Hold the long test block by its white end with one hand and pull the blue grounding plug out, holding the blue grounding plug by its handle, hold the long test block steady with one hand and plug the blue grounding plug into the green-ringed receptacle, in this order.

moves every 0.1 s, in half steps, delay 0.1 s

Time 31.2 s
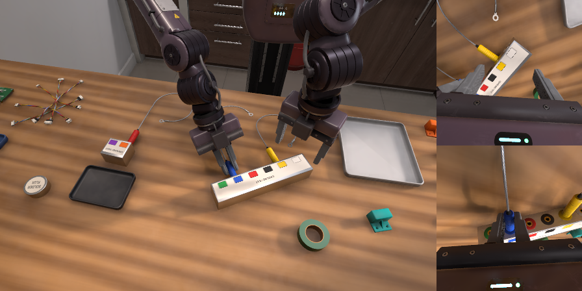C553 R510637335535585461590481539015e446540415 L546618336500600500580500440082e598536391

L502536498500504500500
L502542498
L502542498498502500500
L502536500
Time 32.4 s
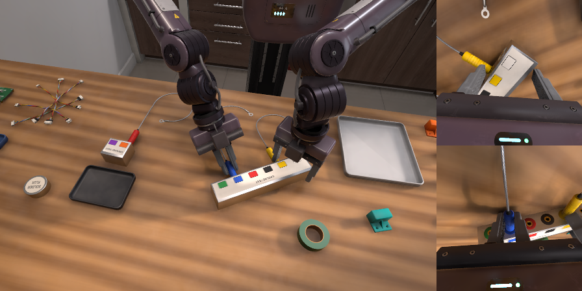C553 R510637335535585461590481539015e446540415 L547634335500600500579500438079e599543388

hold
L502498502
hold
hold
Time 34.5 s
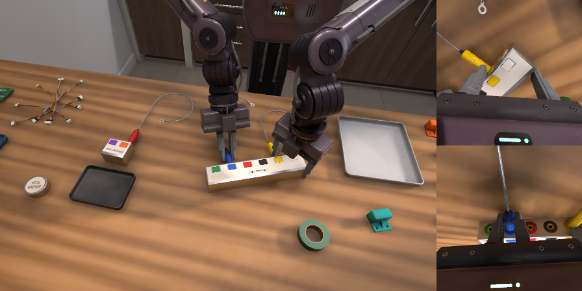C553 R508637344506587451597505522015e452534413 L545634337499600502572502431075e598543388

R499508526513496466500 L511496484494480499490
R501508527513496466500
R501508527515496466500 L512496482
R501508527514496470500
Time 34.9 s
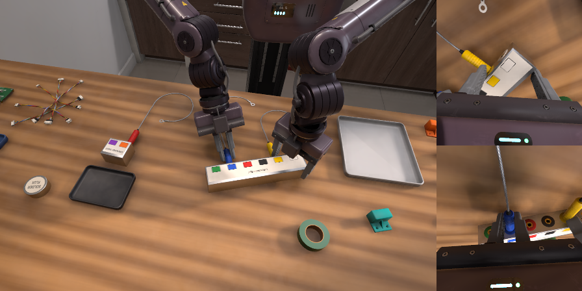C553 R509637344529584455595479522015e439543422 L545634337499600502573502431075e599543388

R499508526509496496500
R497510526503496525500
R497510524501496537500
R495508524500494539500
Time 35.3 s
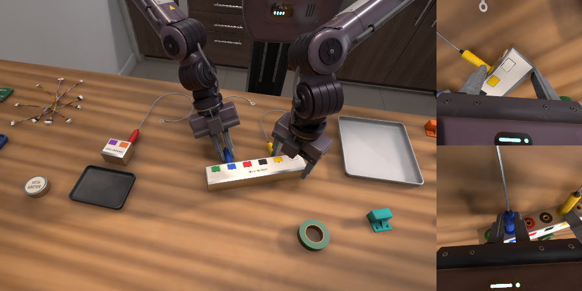C553 R508637344526585455596481521015e443540419 L545634337499600502572502431075e599543388

R493508523498494538500
R493508523499496535500
R495508524504496509500
R499508526512496482500
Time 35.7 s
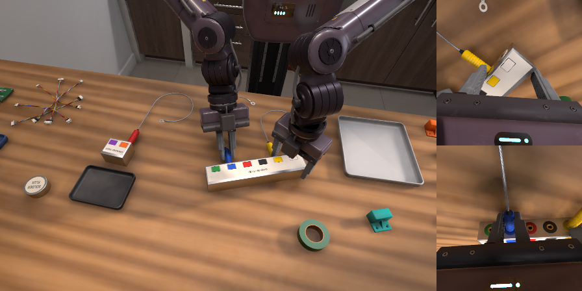C553 R508637344506587451598505521015e451534414 L545634337499600502572502431075e598543388

R499508526515496468500
R501508527515496466500
R503508527516496464500
R503508527514494470500
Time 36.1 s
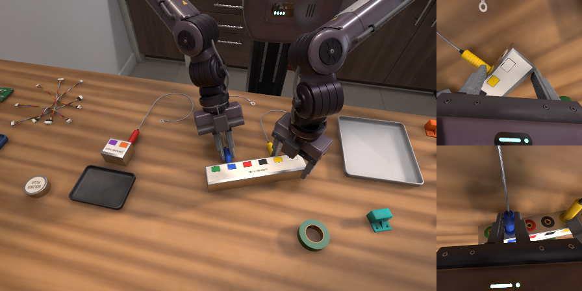C553 R508637345528585455595480522015e439543422 L545634337499600502572502431075e599543388

R501508527509494496500
R499510526502496521500
R499508526502496521500
R499508526506494509500
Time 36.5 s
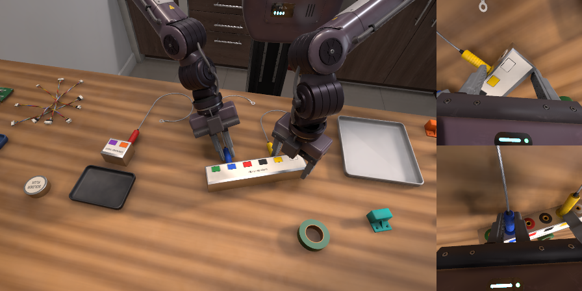C553 R508637345529584455595479521015e440542421 L545634337499600502572502431075e599543388

hold
R497508524
hold
R501508525505500503500
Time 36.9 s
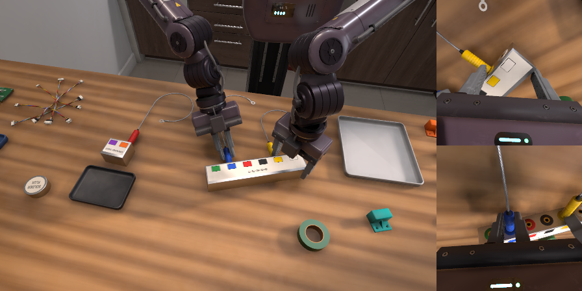C553 R508637345528585455596480521015e441541421 L545634337499600502572502431075e599543388

R501508525505506505500
R501508525505504517500
R497508524502500531500
R495510524500498539500e554470456
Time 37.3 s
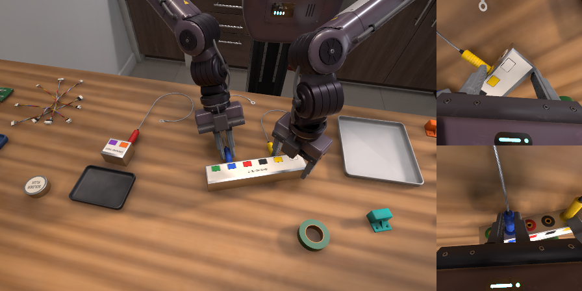C553 R508637345516586452598492518015e446537417 L545634337499600502572502430075e599543388

R495508524501498535500e551478460
R497508524507498507500
R499508524510498480500
R501508525513498466500
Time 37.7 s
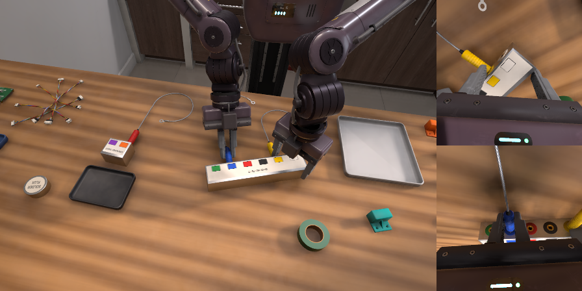C553 R508637345512586451598497518015e447537415 L545634337499600502572502430075e599543388

R501508525516500464500
R503508525515498466500
R503508525512498470500
R501508525507498495500
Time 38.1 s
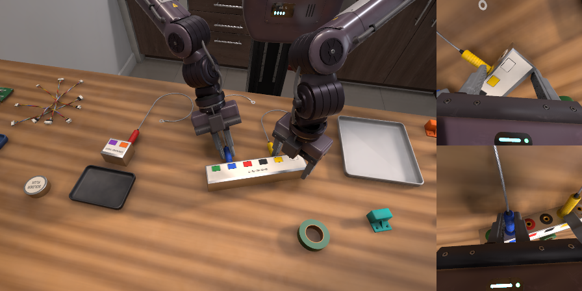C553 R509637346534583455594470518015e437546424 L545634337499600502572502430075e599543388

R499508524503498523500
R497508524501498537500
R497510524500498539500e548464455
R495510524500498539500e555470452
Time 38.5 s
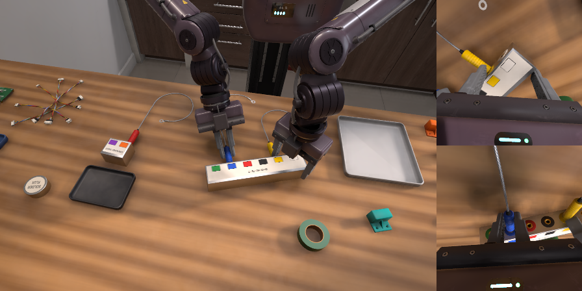C553 R508637346516586452598492517015e445539417 L545634337499600502572502430075e599543388

R496508522501498533500e560464457 Le492504500
R497508522507498507500e518486491
R499508524512498482500
R499508524513498468500
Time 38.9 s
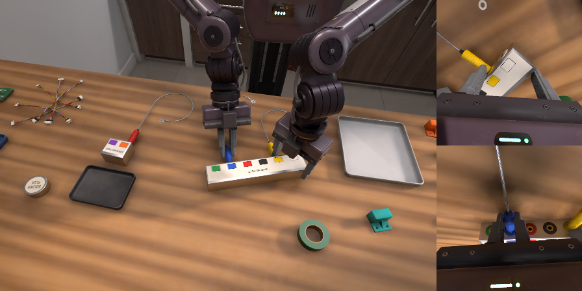C553 R508637346511586451598497518015e448537415 L545634337499600502572502430075e598542388

R501508525514498464500
R503508525516498464500
R503508525514498470500
R501508525507498495500
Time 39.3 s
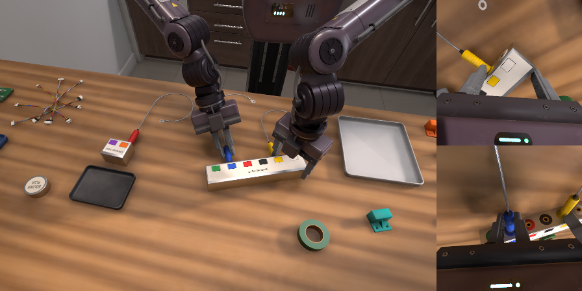C553 R509637346534583456594471518015e437546425 L545634337499600502572502430075e599542388

R499510524503498523500
R497510524501498537500
R495510524500498539500e551464453
R495510524500498539500e555468450
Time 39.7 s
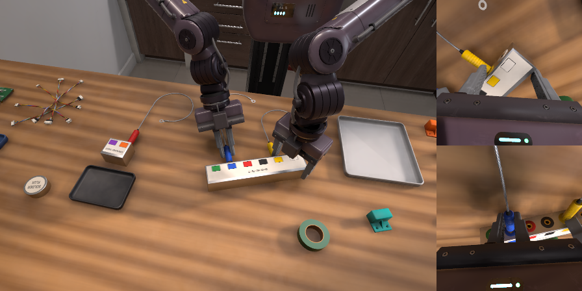C553 R508637347516586452598492517015e444539418 L545634337499600502572502430075e598542388

R495508524501498535500e562462456
R497508524507498507500e518484491
R499508524512498480500e461520529
R499508524513498466500
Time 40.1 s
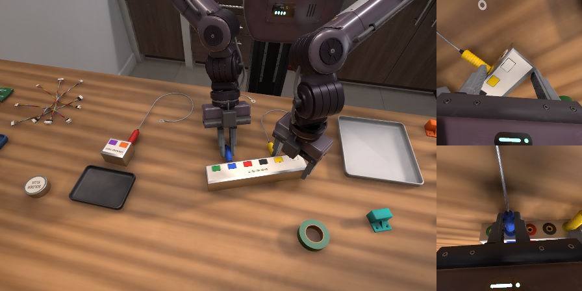C553 R508637347512586451598497518015e447537416 L545634337499600502571502430075e598542388

R501508525514498464500
R503508523515498466500
R503508523514500472500
R502508521507500495500
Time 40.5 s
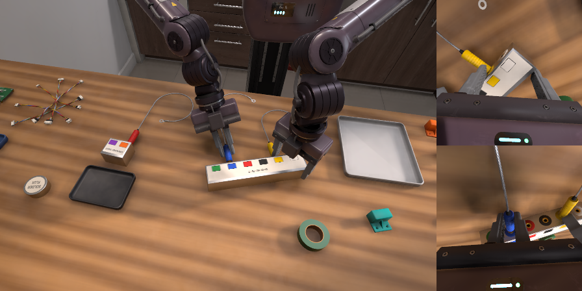C553 R508637348534583456594471517015e436546425 L546634337499600501572502431075e599542388

R499508516501498523500
R498502508495500536500
R499500504494500538500e551464451
R497498504492500537500
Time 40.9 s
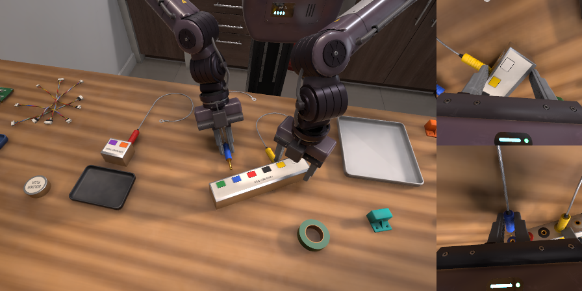C553 R508639350516588455598492518015e444539418 L547634335499600500577500437068e599543388

R497498504494500531500
R500498502499500506500e519486490 L501498504500496498508
R503498505504500478500
R503498505507500465500
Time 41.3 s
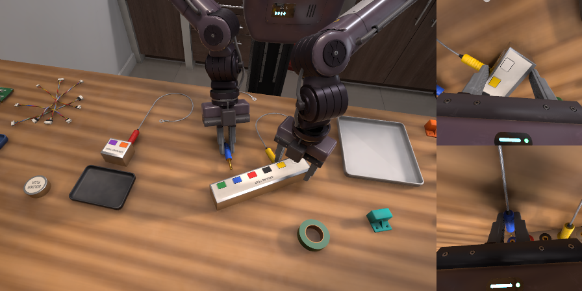C553 R508639350511588454598497518015e447537416 L547634335500600500578500437068e598543388

R503498505505500464500
R504498503503500478500
hold
R504498501
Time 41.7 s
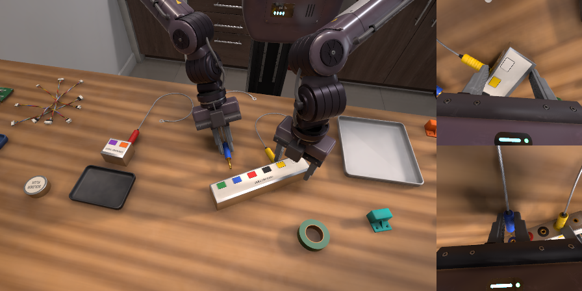C553 R508639350526586456596480518015e439543423 L546633335500600500578500438068e598543388

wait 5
R502500500
hold
hold
R498498500500498500500 L502498500500498502510
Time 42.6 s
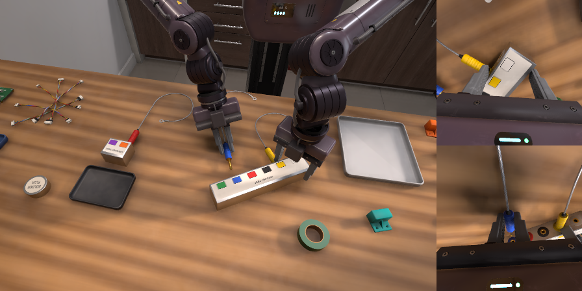C553 R508639350526586456596480518015e439543423 L546633335500600500578500438068e598543388

R495498495500496500500 L502498500500498502513
R489498492502492498500
R484496490503490496500 L500498502498500502505
R479494485501488496500 L494498501497504504500
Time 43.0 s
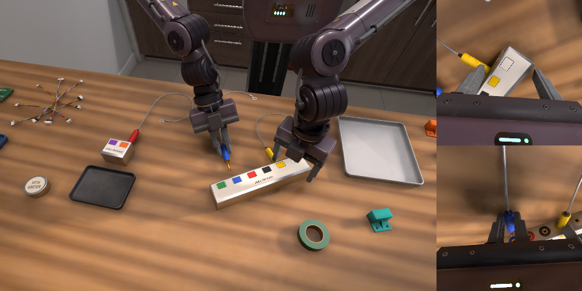C553 R505639348529586459595479523015e438544424 L546633334500600499578500438081e599543388

R477494483502486498500 L484496497494508509497
R475496483502486498500 L475494491489514514500
R477494483503486496500 L470494486486518518500
R479494483501488496500 L460490484485520521500
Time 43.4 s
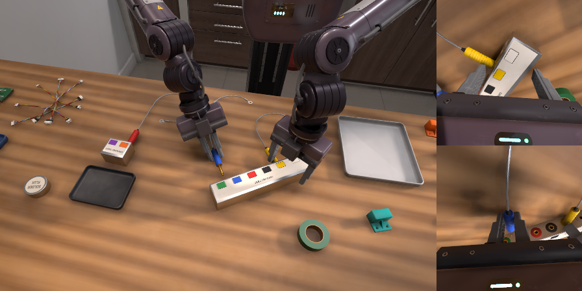C553 R500638344535586464591476533015e437545426 L541633332490599493572502430078e603543387

R483494484500490498500 L455490482483522523497
R488496487502492498500 L455490482481524525500
R496498489 L455490482483524525500
R502498492500498500500 L455488482483522525500e517510495
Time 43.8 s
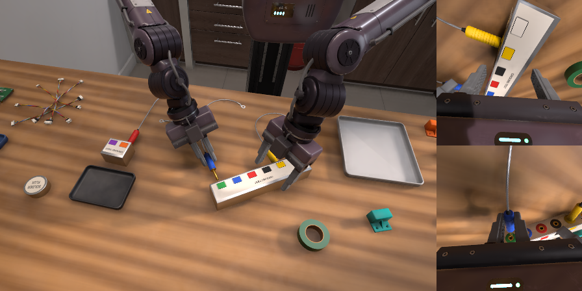C553 R497637341539586468589474538015e437545424 L530631328470594484557504418075e609545386

R503498496 L456488485483522523500
L458492487483522521500
L462498488483520521500
L472510488489514516500
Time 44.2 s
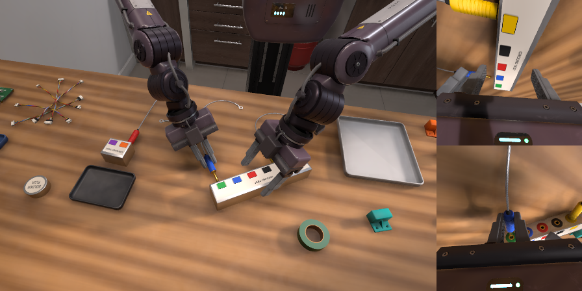C553 R497637340539586468589474538015e438545424 L520629324452585479543501410075e612548385

L479524492492510511500
L484530497494506507500
L492530500
L498522500
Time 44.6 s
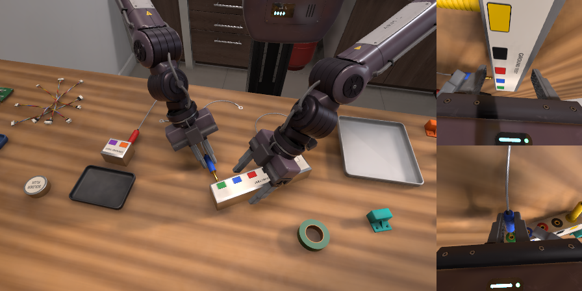C553 R497638340539586468589474538015e438545424 L517636322447582478538500408075e611554383

L500512502
L500504502
L502500502
hold
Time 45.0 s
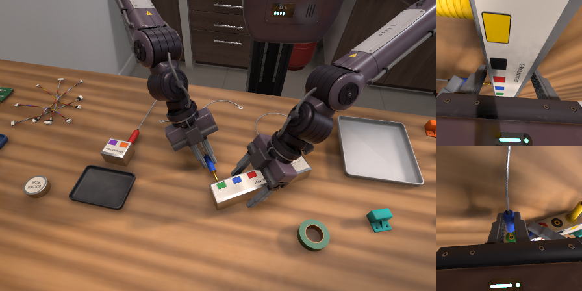C553 R497637340539586468589474538015e438545424 L516638322447582478538500408075e610555383

L502498502500500500460
L502498502500500500460
L502498502500500500460
L502498502500500500460
L502498502500500500460
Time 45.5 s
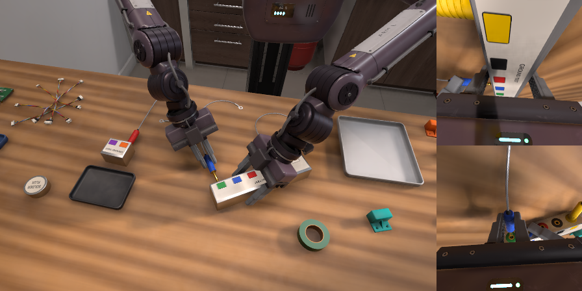C553 R497637340539586468589474538015e438545424 L516638322447582478538500408051e610555383

L504498501500500500490
L504498501500500500490
L504498501500500500490
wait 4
R502498498
R505498495498500500500
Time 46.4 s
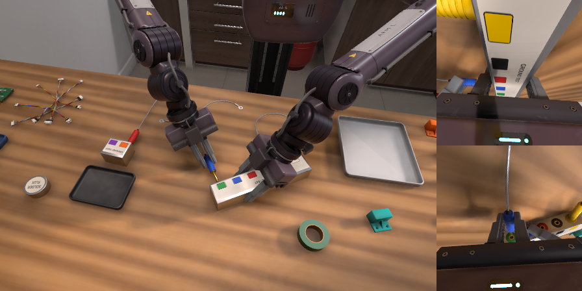C553 R497638340539586468589474538015e438545424 L516638322447582478538500407051e610555383

R506498491
R507498487498502500500
R509498486
R509496486 L502498502
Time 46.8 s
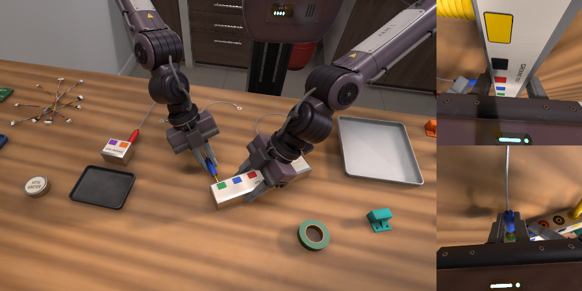C553 R498638337539586466589474538015e439544421 L516638322447582478538500407051e610555383

R508494483498498500500 L498498508500502500500
R506490481496496499500 L495496515502506500500
R506488479494496501500 L490496520
R507486475 L486496526504510503500
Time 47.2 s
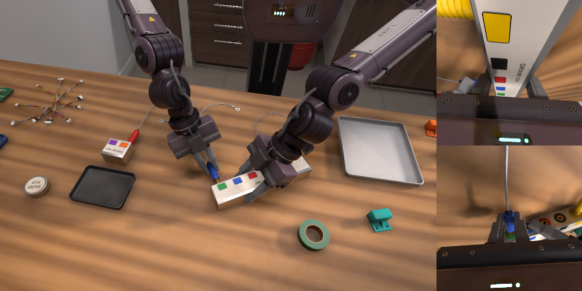C553 R499638334539586468588475540015e441544418 L516638322448582478538500408051e610555383

R508486479 L486496528504512503500
R508486481493498494500 L486496530
R508486483497500483500 L483496531
R508486483503502476500
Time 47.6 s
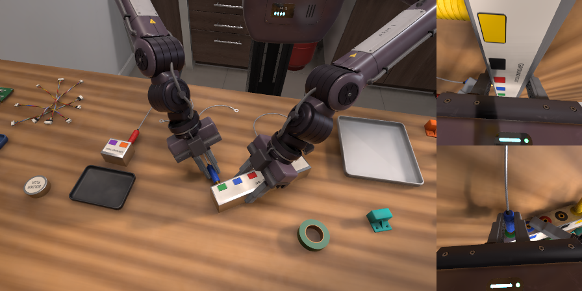C553 R499637332544585470586470540015e441545418 L516638322448582478539500408051e610555383

R506486483493502493500
R506486483482502519500
R510486484477502530500
R510486484478500526500
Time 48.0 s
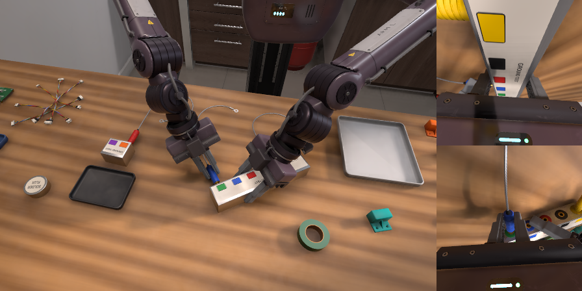C553 R499637332536587467589479541015e443542417 L516638322448583477539499408051e610555383

R509486486489500504500
R507486485500500480500
R508488483500500480500
R508486483494502491500
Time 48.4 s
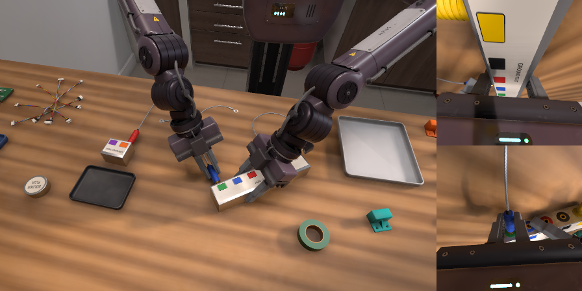C553 R499637332539586469587475542015e443543417 L516638322449583477539499408051e610555383

hold
hold
R509486486499502484500
R510488484503502474500
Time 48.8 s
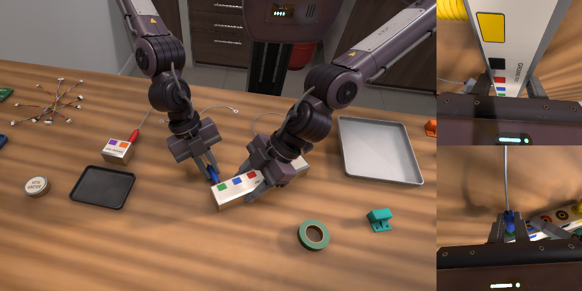C553 R499637332543585470587470540015e442544417 L516638322448583477539499408051e610555383

R508488483493502493500
R508486483482502517500
R507486485477502530500
R509488486478500528500
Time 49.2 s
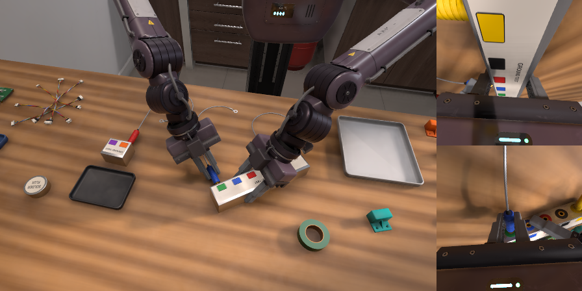C553 R499637332536587467589479541015e443542417 L516638322448583477539499408051e610555383

R510488484489500502500
R510486484503500476500
R507486485507500465500
R507486485505502468500
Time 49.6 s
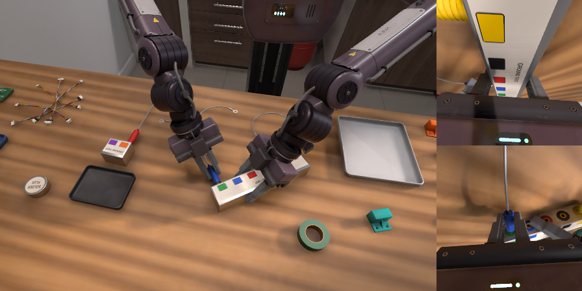C553 R500637332544585471586470541015e442544417 L516638322448583477539499408051e610555383

R508486483493502493500
R508488483482502519500
R509488486477502530500
R509486486478502526500
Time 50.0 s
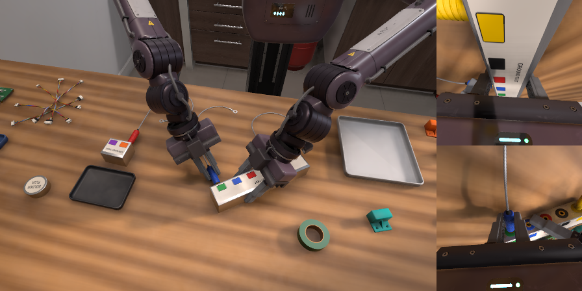C553 R499637331536587466589479541015e443542417 L516638322448583477539499408051e610555383

R509486486491500504500
R510486484503500478500
R508488483507500465500
R507488485506502469500
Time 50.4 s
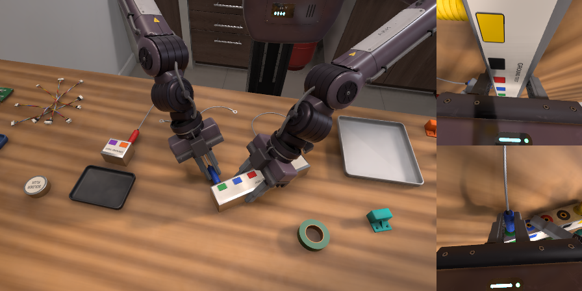C553 R500637331544585471586470541015e442544417 L516638322449583477539499408051e610555383

R507488485495504493500
R507488485482502519500
R507488485477502530500
R507488485478500526500
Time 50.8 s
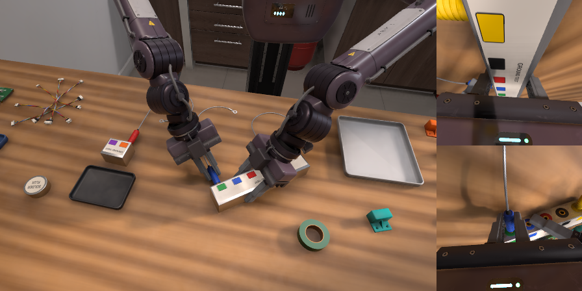C553 R500637331536587467589479541015e444542416 L516638322448583477539499408051e610555383

R509488486489500504500
R509486486503500478500
R510486484509500465500
R508488483506502469500
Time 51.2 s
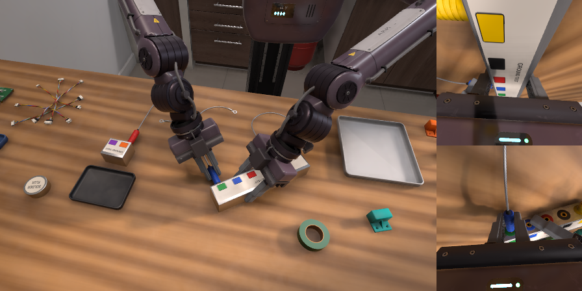C553 R500637331544585471586470541015e442544416 L516638322448583477539499408051e610555383

R507488485493502493500
R507488485482502519500
R509488486477502530500
R509488486480502528500
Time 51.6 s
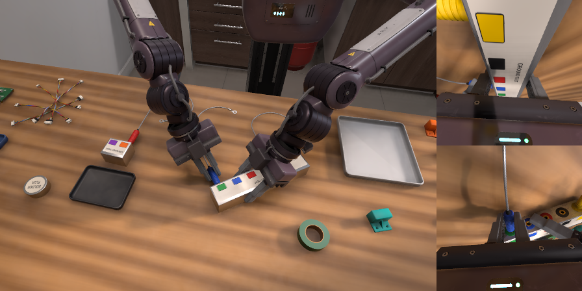C553 R500637331536587466589479541015e444542416 L516638322448583477539499408051e610555383

R509488486491500504500
R509488486503500476500
R507488485507500465500
R507486485506502469500
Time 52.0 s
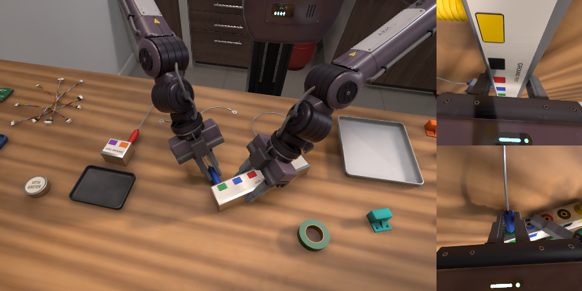C553 R500637331544585470586470541015e442544416 L516638322448583477539499408051e610555383

R507488485495502493500
R507488485484502517500
R507488485484502517500
hold
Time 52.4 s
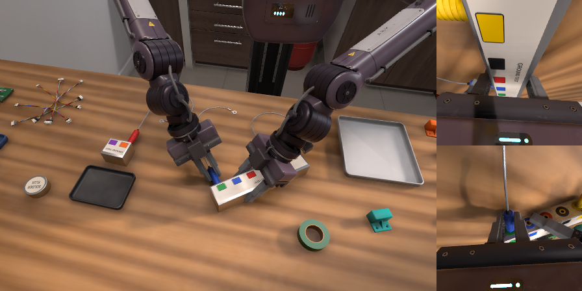C553 R500637331540586468588475541015e443543416 L516638322448583477539499408051e610555383

hold
hold
R509488486499502484500
R509488486503502474500
R507488485495502493500
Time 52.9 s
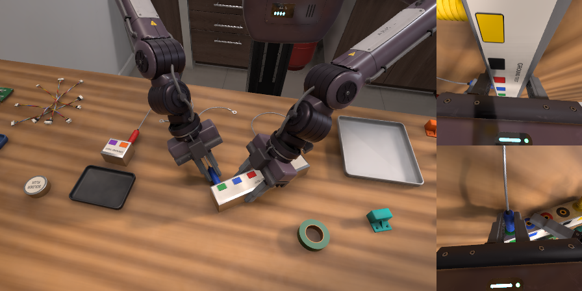C553 R500637330546584471586467540015e442546416 L516638322448583477539499408051e610555383

R507488485484502519500
R507488485477502530500
R509488486478500526500
R509488486491500502500
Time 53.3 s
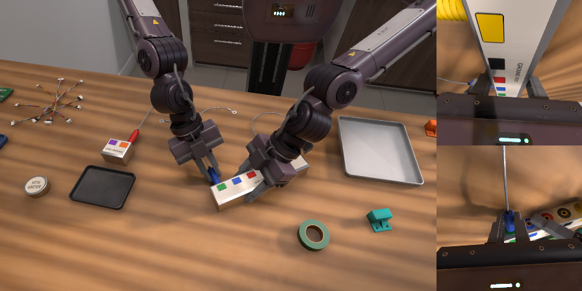C553 R500637330533588465589483541015e445541415 L516638322448583478539499408051e610555383

R509486486503500478500
R507488485507500465500
R507488485506502469500
R507488485495502493500
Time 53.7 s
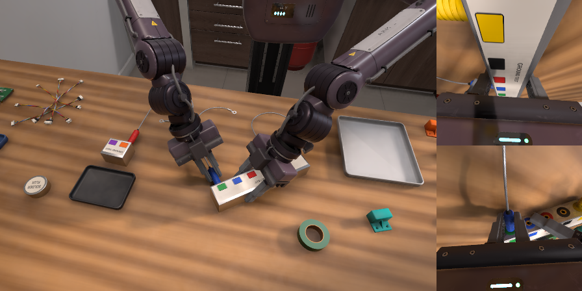C553 R500637330546584471585467541015e442546416 L516638322448583477539499408051e610555383

R507488485484502519500
R509488486477502530500
R509488486478502528500
R509488486491500504500
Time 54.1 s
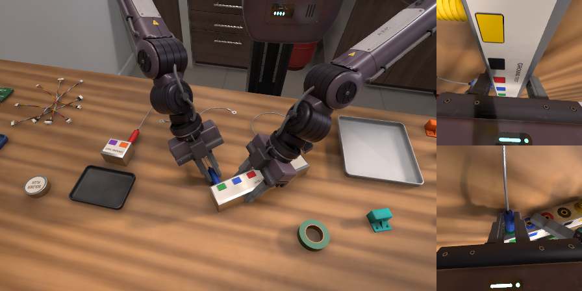C553 R500637330533588465589483541015e445541415 L516638322448583478539499408051e610555383

R509488486503500476500
R507488485507500465500
R507488487506502469500
R507488485495502493500
